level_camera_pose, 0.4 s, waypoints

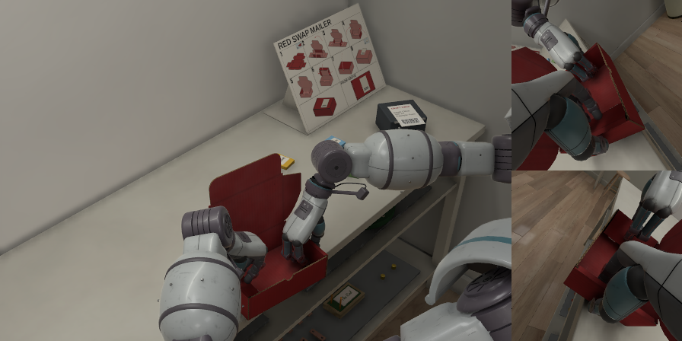R 121 1132 1157, 10 99 9, -75 13 -64, 3, tips 21 41 153, 28 65 153, 6 65 153. L -38 1094 1045, -18 98 9, -71 -7 -70, 20, tips 20 -26 153, 29 -80 154, 7 -53 131. Base. Camera 1154, 0 60 80, 100 0 0
R530783539510599509425513436003t500500500i500500500m500500500 L490774511482598509429493430020t500500500i500500500m500500500 B500500500

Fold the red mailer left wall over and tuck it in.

R530786540511599509425514435000t504530489i501486494m500495497 L489782512481598501425486435018t501493499i501500500m499473523
